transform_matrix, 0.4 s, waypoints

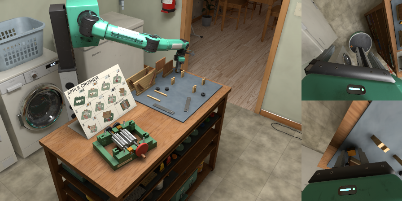R 708 -127 36, -14 1 -99, -7 -100 0, 41. L 352 281 429, -1 0 -100, 0 -100 0, 110. Base. Camera 69 -2018 1138, 18 80 -58, 98 -22 0
right matrix: 0.987 -0.071 -0.143 0.708 -0.070 -0.997 0.015 -0.127 -0.144 -0.004 -0.990 0.036; gripper: 0.041
left matrix: 1.000 0.000 -0.006 0.352 0.000 -1.000 -0.001 0.281 -0.006 0.001 -1.000 0.429; gripper: 0.110
base: 0.000 0.000 0.000

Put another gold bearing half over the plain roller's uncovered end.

right matrix: 0.987 -0.071 -0.143 0.708 -0.070 -0.997 0.016 -0.127 -0.143 -0.005 -0.990 0.036; gripper: 0.012
